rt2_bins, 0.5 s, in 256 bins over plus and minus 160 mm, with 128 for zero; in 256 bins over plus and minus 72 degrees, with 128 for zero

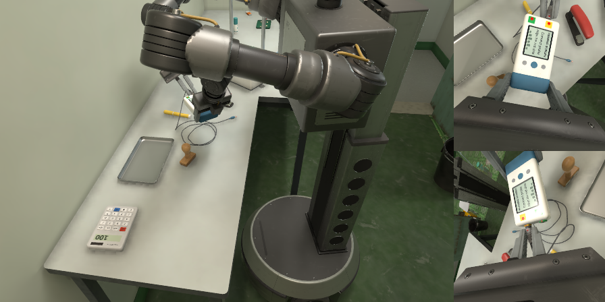R 437 -181 157, -48 35 -81, 86 39 -34, 11. L 384 -41 152, 19 -43 -88, -91 -41 0, 70. Base. Camera 364 815 750, -3 -74 -67, -100 8 -4

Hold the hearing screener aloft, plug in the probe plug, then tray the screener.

0 138 116 143 127 127 128 162 128 128 128 128 128 128 117 128 128 128
